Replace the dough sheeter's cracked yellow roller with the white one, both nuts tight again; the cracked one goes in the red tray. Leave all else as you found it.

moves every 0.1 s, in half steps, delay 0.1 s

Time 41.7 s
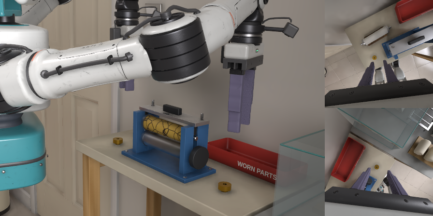C513 R542552452500600500441500420062e504508391 L480549526500600500525500403034e423482575

R510470490500544500500 L586496428500596500500e589526432
R505486494500522500500 L589500422500596500500e588530421
R500496497500508500500 L588502424499596498500e579532415
R500500500 L573506437500588497500
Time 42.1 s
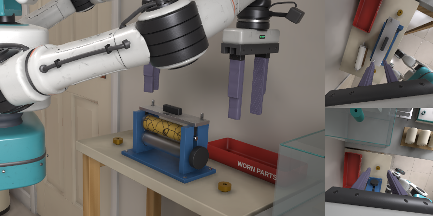C513 R544548450500600500425500434062e503505392 L496549511499600500462499408034e438487563

L555510453500574497500
L539524468500544497500
L527538477500516497500
L516544488
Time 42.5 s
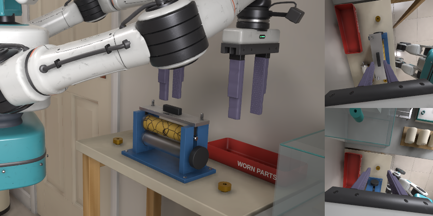C513 R544548450500600500425500434062e503505392 L507554501500600500425500434034e450495548

L505540496499500498466
L500524500e501504504
hold
L500500500
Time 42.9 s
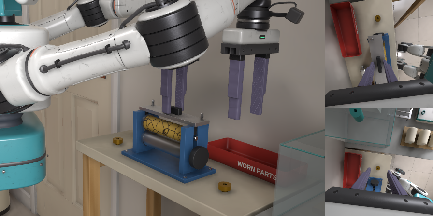C513 R544548450500600500425500434062e503505392 L508559500500600500425500434030e450497548

R500500500 L500500500500500500500
hold
hold
hold
L501478502
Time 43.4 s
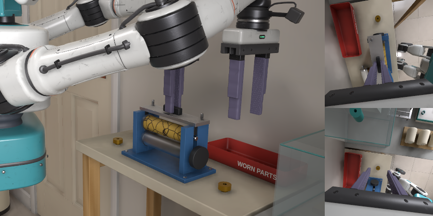C513 R544548450500600500425500434062e503505392 L508559500500600500425500434013e450497548

R497500502 L501456502
R483500518 L500440500
R469498539 L495438504
R452498559 L480448513
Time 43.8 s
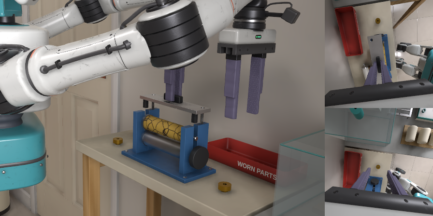C513 R540548455500600500425500434062e503505393 L508548500500600500425500434013e449493546

R438498574 L461460525e472470536
R430498583 L435476540e458472564
R428498587 L415492550e447480585
R428496587 L405500557e439488592
